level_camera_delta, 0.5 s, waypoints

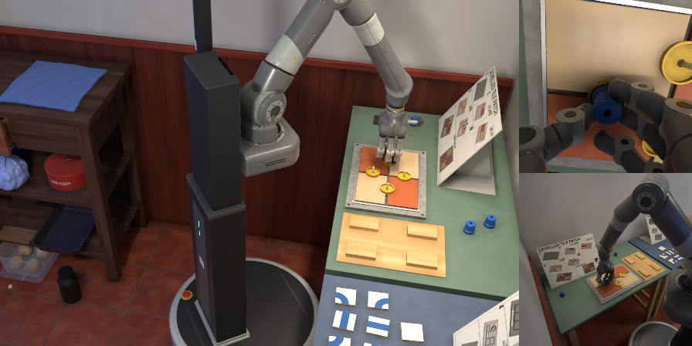R 458 1334 1767, 0 100 -1, -13 -1 -99, 19, tips 0 -21 175, 30 11 178, 0 22 178, -30 -2 172. Base. Camera 1390, 0 63 78, 100 -1 0

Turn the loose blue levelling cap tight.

R506500508500624500485t500522490i500484493m500486495r500500500 B500500500
